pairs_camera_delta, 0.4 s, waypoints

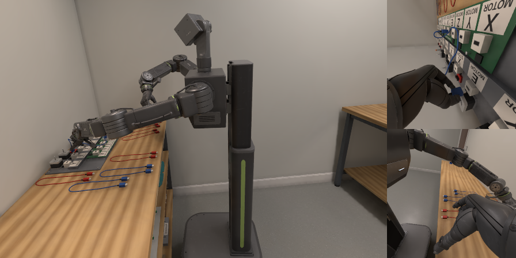R -208 -102 1229, 50 86 14, -36 35 -87, 60, tips 13 -11 103, 13 88 104, 5 36 63, -8 33 56, -18 32 50. L -606 93 1148, -69 69 23, 6 37 -93, 7, tips 13 -25 104, 13 -51 106, 6 -38 53, -9 -36 47, -18 -35 43. Base. Camera 526, -6 -93 -36

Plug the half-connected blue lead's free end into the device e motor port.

R: position x=+0 y=+0 z=+0 grip=+1 thumb thumb_x=+0 thumb_y=+0 thumb_z=+0 index index_x=+0 index_y=+1 index_z=+0 middle middle_x=+0 middle_y=+0 middle_z=+0 ring ring_x=+0 ring_y=+1 ring_z=+0 little little_x=+1 little_y=+0 little_z=+0 | L: position x=+0 y=+2 z=+1 grip=-7 thumb thumb_x=+1 thumb_y=-3 thumb_z=-1 index index_x=+0 index_y=+4 index_z=-1 middle middle_x=-1 middle_y=+1 middle_z=+3 ring ring_x=+0 ring_y=+1 ring_z=+3 little little_x=+1 little_y=+1 little_z=+2
